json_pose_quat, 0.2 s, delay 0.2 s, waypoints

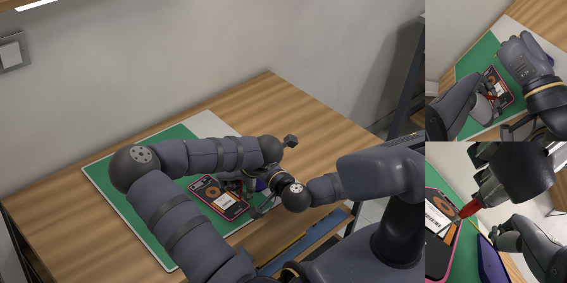R 608 -21 835, 77 -5 -64, 62 31 72, 0, tips 35 65 102, 21 42 64, 5 40 64, -10 38 59, -22 38 55. L 477 54 854, -16 0 -99, -94 -31 15, 0, tips 18 -36 106, 19 -57 108, 6 -45 62, -10 -43 56, -22 -42 51. Base. Camera -283 470 1796, 69 -31 -66, -39 -92 2
{"right": {"position": [0.608, -0.021, 0.835], "rotation": [0.356, 0.541, 0.725, 0.234], "gripper": 0.000, "thumb": [0.035, 0.065, 0.102], "index": [0.021, 0.042, 0.064], "middle": [0.005, 0.040, 0.064], "ring": [-0.010, 0.038, 0.059], "little": [-0.022, 0.038, 0.055]}, "left": {"position": [0.477, 0.054, 0.854], "rotation": [0.048, 0.805, -0.587, -0.066], "gripper": 0.000, "thumb": [0.018, -0.036, 0.106], "index": [0.019, -0.057, 0.108], "middle": [0.006, -0.045, 0.062], "ring": [-0.010, -0.043, 0.056], "little": [-0.022, -0.042, 0.051]}, "base": [0.000, 0.000, 0.000]}

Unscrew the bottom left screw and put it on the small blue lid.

{"right": {"position": [0.609, -0.021, 0.835], "rotation": [0.356, 0.537, 0.728, 0.235], "thumb": [0.034, 0.065, 0.102], "index": [0.021, 0.042, 0.065], "little": [-0.022, 0.037, 0.055]}, "left": {"position": [0.480, 0.054, 0.854], "rotation": [0.020, 0.513, -0.855, -0.078], "thumb": [0.019, -0.043, 0.102], "index": [0.020, -0.052, 0.105], "ring": [-0.010, -0.043, 0.057], "little": [-0.021, -0.042, 0.051]}, "base": [0.000, 0.000, -0.001]}
